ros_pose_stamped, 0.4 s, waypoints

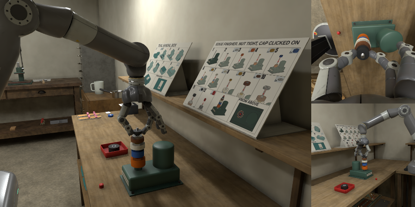R 581 174 231, 0 0 -100, 99 -16 0, 29, tips 0 -28 176, 30 95 176, 0 25 178, -30 97 175. Camera 264 -660 543, 42 88 -23, 90 -43 0
pose: {position: {x: 0.5814, y: 0.1739, z: 0.2310}, orientation: {x: -0.763, y: -0.646, z: 0.002, w: 0.001}}
gripper: {position: 0.0293}
thumb: {thumb_x: 0.0000, thumb_y: -0.0280, thumb_z: 0.1756}
index: {index_x: 0.0303, index_y: 0.0952, index_z: 0.1758}
middle: {middle_x: 0.0000, middle_y: 0.0246, middle_z: 0.1777}
ring: {ring_x: -0.0303, ring_y: 0.0970, ring_z: 0.1752}

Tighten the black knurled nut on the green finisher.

pose: {position: {x: 0.5818, y: 0.1716, z: 0.2308}, orientation: {x: -0.957, y: -0.291, z: 0.001, w: -0.001}}
gripper: {position: 0.0146}
thumb: {thumb_x: 0.0000, thumb_y: -0.0170, thumb_z: 0.1722}
index: {index_x: 0.0303, index_y: 0.0949, index_z: 0.1759}
middle: {middle_x: 0.0000, middle_y: 0.0087, middle_z: 0.1724}
ring: {ring_x: -0.0303, ring_y: 0.0942, ring_z: 0.1762}
